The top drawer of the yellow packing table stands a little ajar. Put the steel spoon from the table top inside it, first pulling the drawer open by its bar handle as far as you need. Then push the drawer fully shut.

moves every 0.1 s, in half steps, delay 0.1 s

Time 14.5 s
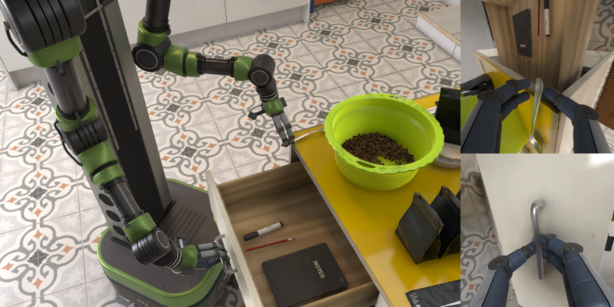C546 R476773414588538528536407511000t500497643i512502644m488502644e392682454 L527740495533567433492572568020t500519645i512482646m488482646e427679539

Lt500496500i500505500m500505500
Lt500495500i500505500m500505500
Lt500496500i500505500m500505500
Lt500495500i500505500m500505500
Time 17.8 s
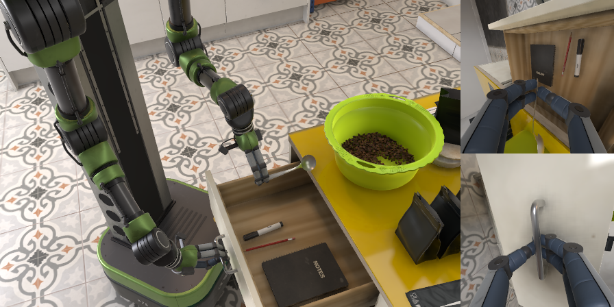C546 R476773414588538528536407511000t500498643i512502644m488502644e392682454 L505732447530574439488566574000t500507643i512492646m488492646e450683547

L490544377511500509500
L499574403512500510500
L511600436514500509500
L520618470512500507500
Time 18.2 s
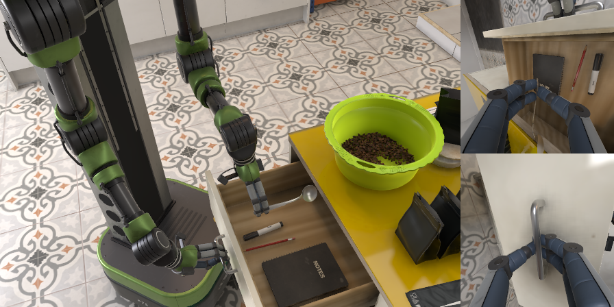C546 R476773414588538528536407511000t500498643i512502644m488502644e392681454 L504741427525579445485560579000t500507643i512492646m488492646e460685527

L526626493512500507500
L529630506511500509500
L528630510511500509500t500492497i500512494m500511495
L525624510511500506500
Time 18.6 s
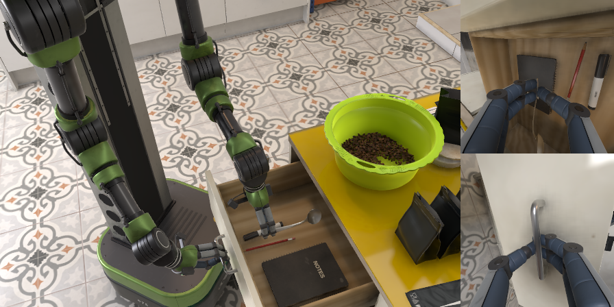C546 R476773414588538528536407511000t500498643i512502644m488502644e392681454 L509763425521584450482553583000t500507643i512492646m488492646e465683515

L518610510
L509590508
L502572504
L500548503
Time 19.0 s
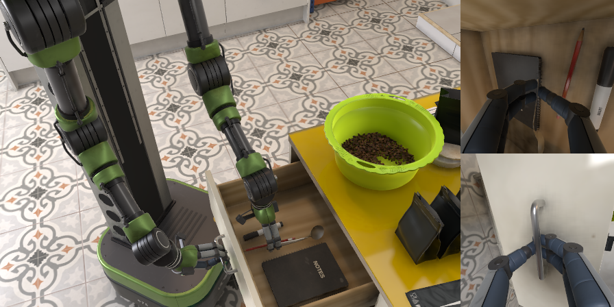C546 R476773414588538528536407511000t500498643i512502644m488502644e392681454 L512781426519586453481550584000t500508644i512492646m488493646e471680505

L499524502
L499508502
hold
hold
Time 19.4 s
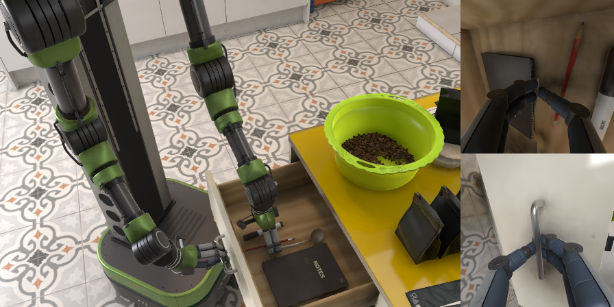C546 R476773414588538528536407511000t500498643i512502644m488502644e392681454 L512786426520586454481550585000t500508644i512492646m488493646e474678500

hold
Lt500495498i500506497m500505497
Lt500501500i500501500m500501500
Lt500502500i500498500m500498500
Lt500503500i500497500m500497500
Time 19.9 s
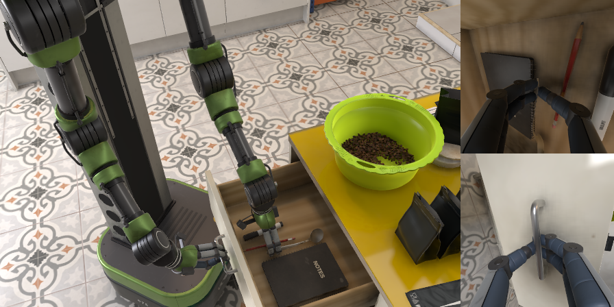C546 R476773414588538528536407511000t500498643i512502644m488502644e392681454 L512786426520586454481550585000t500509644i512492646m488492646e474678500

Lt500503500i500496500m500496500
Lt500508500i500492500m500491500
Lt500508500i500492500
Lt500507501
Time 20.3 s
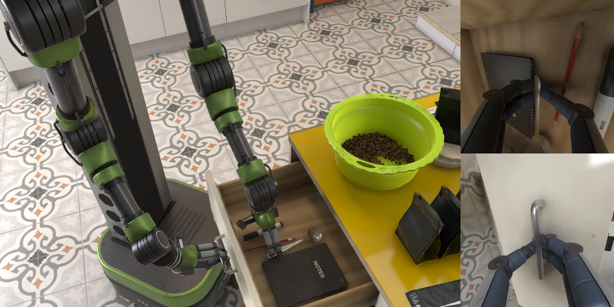C546 R476773414588538528536407511000t500498643i512502644m488502644e392681454 L512786426520586454481550585012t500515644i512486646m488486646e474678500

Lm500496501
hold
L499484502t500509500i500491500m500490500
L499456504t500509500
